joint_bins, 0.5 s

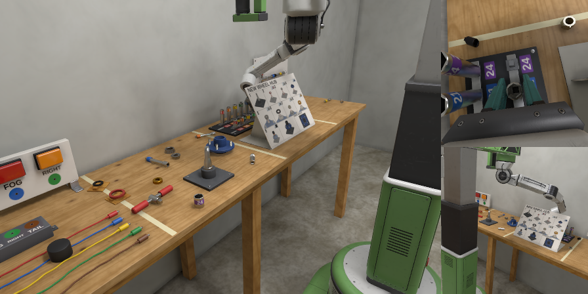R joints 67 80 -121 66 -122 65 111, 752 -420 40, -3 -53 -85, -100 5 0, 36. Torso joints 578. Base. Camera -145 1046 567, 58 -71 -40, -78 -62 -5

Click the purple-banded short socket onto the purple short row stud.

131 137 130 140 132 135 130 99 128 128 128 128
